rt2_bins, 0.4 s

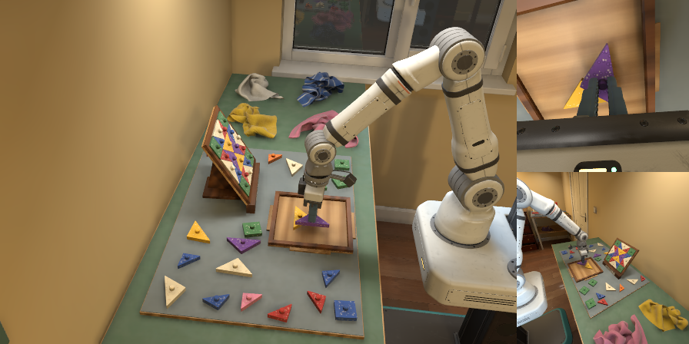R 489 86 69, 0 0 -100, 11 99 0, 11. Base. Camera 522 1093 925, 10 -81 -58, -99 -13 2

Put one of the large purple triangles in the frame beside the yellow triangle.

0 129 127 113 128 128 128 237 128 128 128
